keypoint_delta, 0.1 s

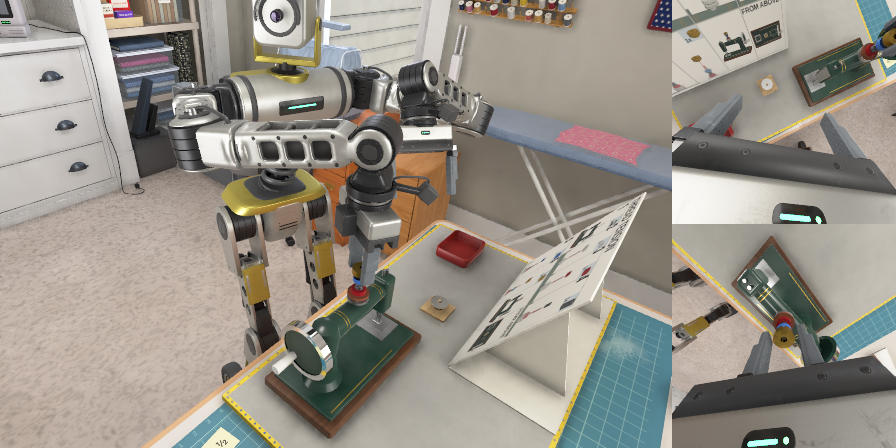R 64 421 522, 0 100 0, 36 0 -93, 36. L 188 387 724, 11 87 -47, -98 0 -22, 110. Base. Camera 1519, 3 55 84, 100 -6 0

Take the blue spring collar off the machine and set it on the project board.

R500500500528500503472500497 L500500500 B500500500
